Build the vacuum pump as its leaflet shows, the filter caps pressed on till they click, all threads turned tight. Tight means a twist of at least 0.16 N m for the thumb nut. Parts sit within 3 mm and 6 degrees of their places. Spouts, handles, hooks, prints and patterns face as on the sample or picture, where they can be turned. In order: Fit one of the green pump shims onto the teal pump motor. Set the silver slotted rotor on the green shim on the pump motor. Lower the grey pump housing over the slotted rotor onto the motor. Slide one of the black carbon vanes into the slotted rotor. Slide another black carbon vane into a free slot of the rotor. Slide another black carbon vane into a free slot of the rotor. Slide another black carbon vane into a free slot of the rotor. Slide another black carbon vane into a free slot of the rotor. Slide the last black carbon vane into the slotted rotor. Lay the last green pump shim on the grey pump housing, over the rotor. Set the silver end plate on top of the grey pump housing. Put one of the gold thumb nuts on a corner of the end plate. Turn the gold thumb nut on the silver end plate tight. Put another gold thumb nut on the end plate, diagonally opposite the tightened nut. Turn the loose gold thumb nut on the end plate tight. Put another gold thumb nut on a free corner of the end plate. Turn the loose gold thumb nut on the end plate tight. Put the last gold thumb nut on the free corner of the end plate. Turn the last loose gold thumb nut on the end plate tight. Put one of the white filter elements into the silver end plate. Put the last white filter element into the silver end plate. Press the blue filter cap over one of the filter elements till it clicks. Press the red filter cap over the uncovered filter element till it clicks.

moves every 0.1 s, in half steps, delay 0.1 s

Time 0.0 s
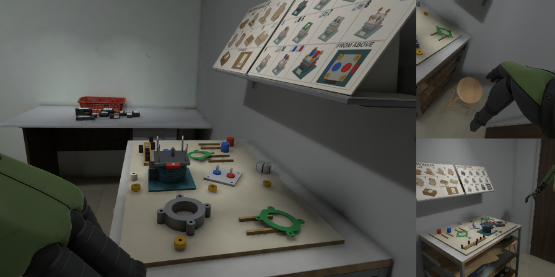C517 R476539279500600500598500519096t515488623i521606624m504606625r487607622e419430250

hold
Rm500498500
Ri498500500m500481499r500489501
Ri496500500m500456485r500458494
Ri495500500m502446462r502437467
Rm502461457r503451448
Ri498500500m502484471r502480459
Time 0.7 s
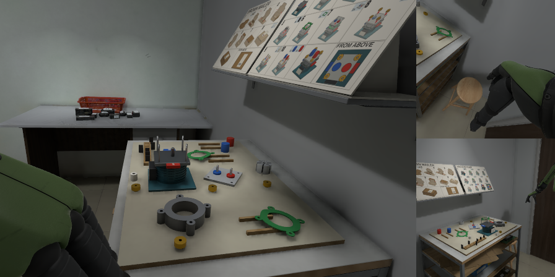C517 R476539279500600500598500519076t515488623i517605624m505552598r489548601e419430250

Rr501497481
Rm500499494r500499493
Rm500500495r500500495
R500494500e500494500
R500480500e500482500
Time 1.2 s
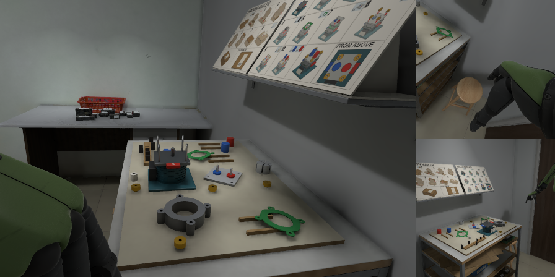C517 R476539279500600500598500519072t515488623i515606624m506544575r490539567e419430250

R500464500e498466500
R498452502e494458495
R498446502e491458493
R498444500e491458493
R498450498e496458498
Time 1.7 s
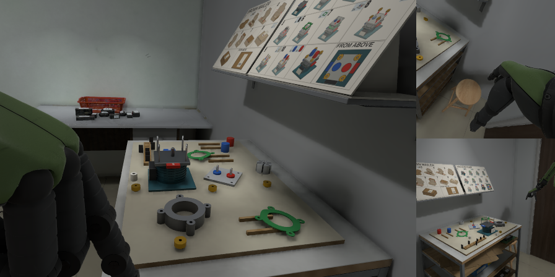C517 R476528279501600501598499519072t515488623i515606624m506544574r490540566e418419249

R498464498e509456507
R498482500e511472509
hold
hold
hold
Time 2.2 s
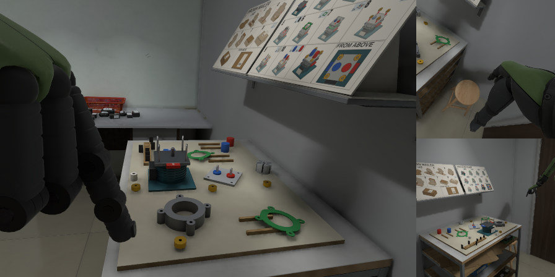C517 R476522279500600500598500519072t515488623i515606624m506544574r490540566e419413250

hold
hold
B500500507
B500500521
B500500538
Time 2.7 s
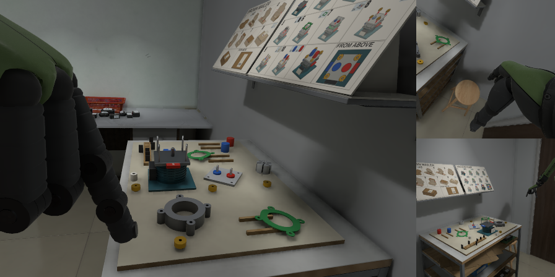C517 R477522280500600500598500520072t515488623i515606624m506544574r490540566e421413252

R504500504 B500500552
B500500561
R502500504 B500500567
B500500567
R498498502 B500500563
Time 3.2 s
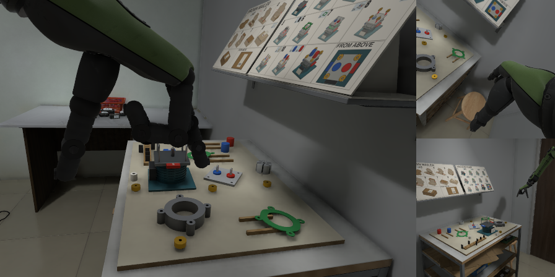C517 R491522315500600500590500543072t515488623i515606624m506544574r490540566e443413273

B500500554
B500500541
R500500498 B500500526
R498500496 B500500511
R499500494 B503500508
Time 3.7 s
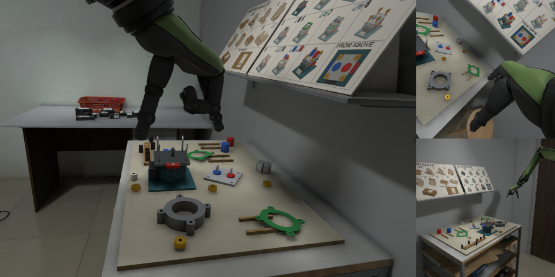C517 R494522336500600500584500555072t515488623i515606624m506544574r490540566e453413287

B507500516
R502500502 B512500531
B517501543
R505502511 B521501553
B524501561
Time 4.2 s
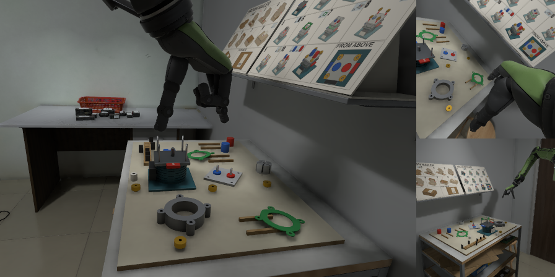C517 R500522355500600500577500563072t515488623i515606624m506544574r490540566e466413306

B527502567
R498498500 B529502573
B529502574
R498500504 B529502575
B530502575
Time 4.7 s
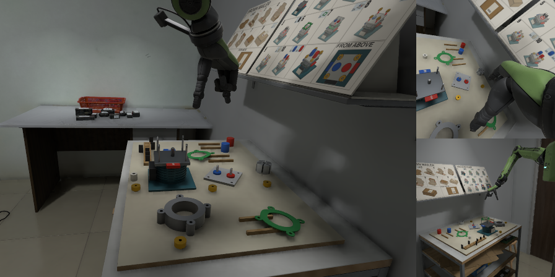C517 R505522413500600500555500583072t515488623i515606624m506544574r490540566e486413352

B529502571
B526502565
B523502558
B519501549
B515501538
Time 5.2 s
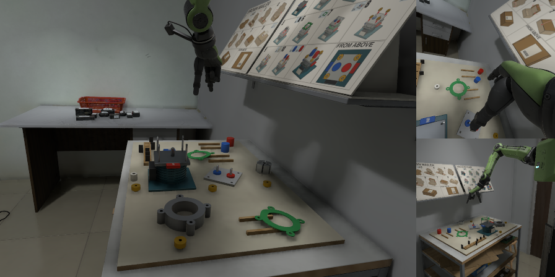C517 R497522460500600500534500594072t515488623i515606624m506544574r490540566e493413396

R500498496 B511501528
B507501517
R501500494
R501500494
hold
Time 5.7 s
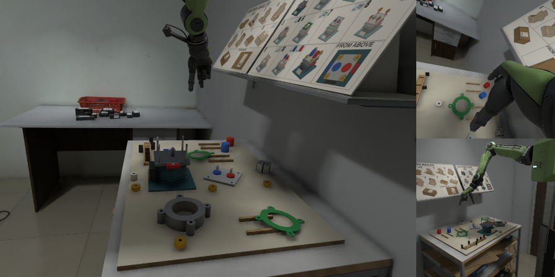C517 R493522470500600500528500596072t515488623i515606624m506544574r490540566e493413405

hold
hold
hold
hold
hold
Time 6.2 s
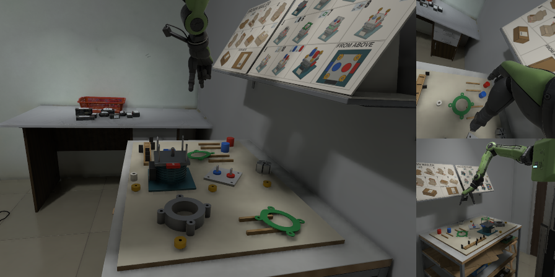C517 R493522469500600500528500596072t515488623i515606624m506544574r490540566e493413405

hold
R500502500 B500500500
R500514502e500514500
R500530502e500530500
R500538500e500536500
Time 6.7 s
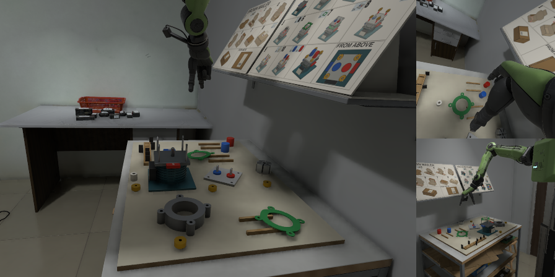C517 R493524469500600500528500596072t515488623i515606624m506544574r490540566e493416405

R500532500e500532500
R500516500e500516502
hold
R498498500
hold
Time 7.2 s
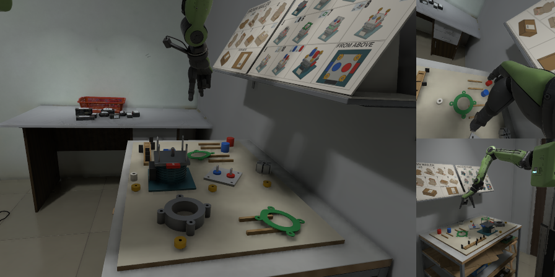C517 R493529469500600500528500596072t515488623i515606624m506544574r490540566e493420405

hold
R512504483504504498500t500502501i500498501
R524508468510506497500t500510502i500490502
R523512454515510496500t500512501i500488501
R516520447517512494500t500513501i500490500
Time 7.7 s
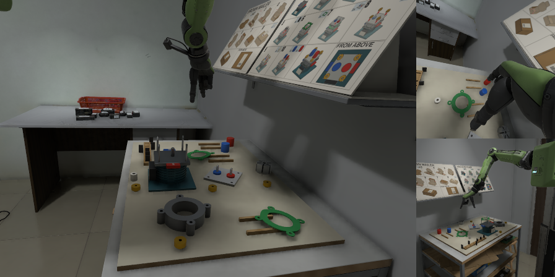C517 R497531465502600505531495595063t515493624i515597626m506544574r490540566e496428391

R507524453517512492500t500508500i500494497
R500526464517512492500i500491488
R497528475515512490500t500501497i501488482
R498532484513514489500t500505493i501490486
R499538492509516489500t501511485i501490494
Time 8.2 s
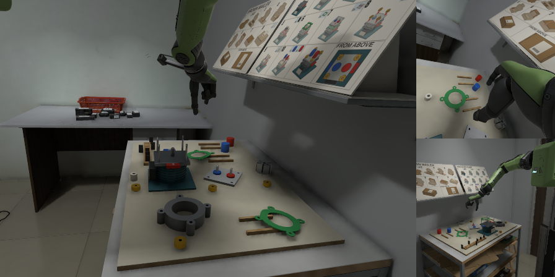C517 R498537455511597519541478588042t515505624i516579611m506544574r490540566e489459360

R500546500505518489500t501510484i501491499
R499556510501518490500t500510489i500494500
R498566520497518494500t500509495
R493576529492516499500t500503499i501497499
R488584537488514503500t501506498i502491496m500500498r500501498
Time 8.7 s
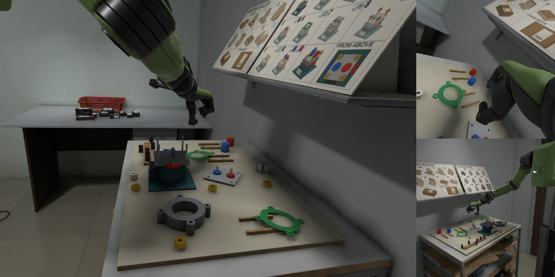C517 R499552457522596518554473580020t516521607i517569608m506544574r490540566e466498358

R483584542485510504500t501502500i500501500m501500500r500501500
R479582544485508508500t500501500i499502501m500500501
R479580546483506510500t500501501i499505502r500500501
R479576544483504510500t500501500
R486564537485502510500i500501500
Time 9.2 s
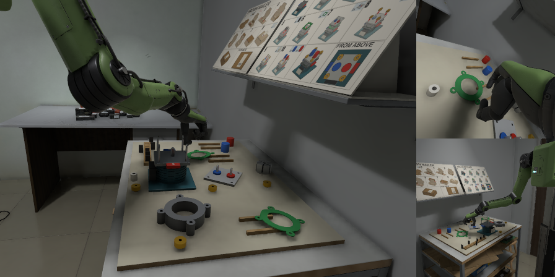C517 R493576468516599502561488578017t517525607i517569608m506544574r490541566e448517381

R493546525489502507500
R497522512494502503500
hold
hold
hold
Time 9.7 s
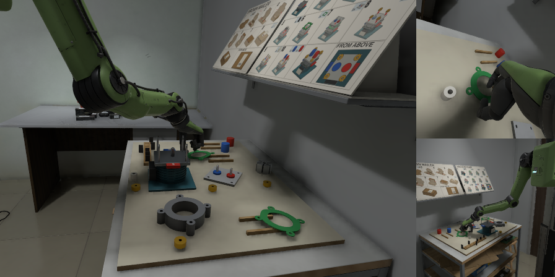C517 R491584473511599495563497578016t517525606i517569608m506544575r490541566e445518389

hold
R504508498
R508516497500498498500
R506520499502496498500
R502522498
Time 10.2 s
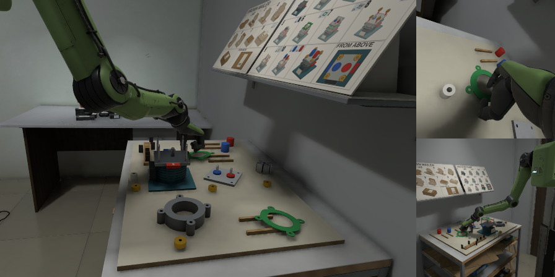C517 R492586472512599495562497578016t517525606i517569608m506544575r490541566e445518390

R500518498500498500500
R500512500
hold
R500502500
hold
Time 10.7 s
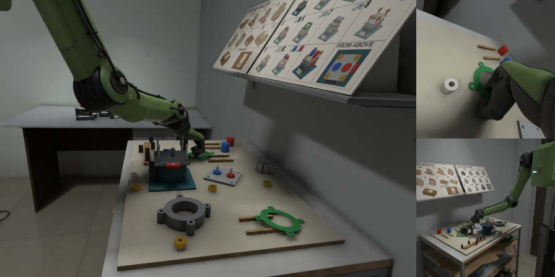C517 R493590472512599496561496579016t517525606i517569608m506544575r490541566e445518391

hold
Rt500504500i500496500
Rt500505500i500495500
Ri501495500
Ri501495500
Ri501495500
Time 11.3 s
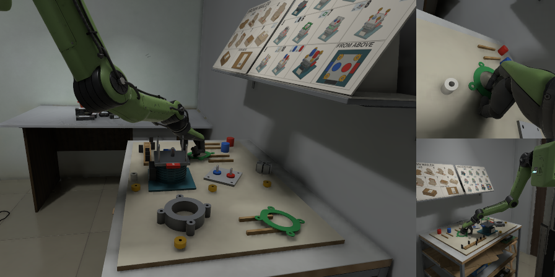C517 R493590472512599496561496579009t517530606i518563608m506544574r490541566e445518391

Rt500502500i500495500
Rt500503500i500495500
Rt500504500i500495500
Rt500499499i500499499
Rt501503498i501496497m500500499r500500499
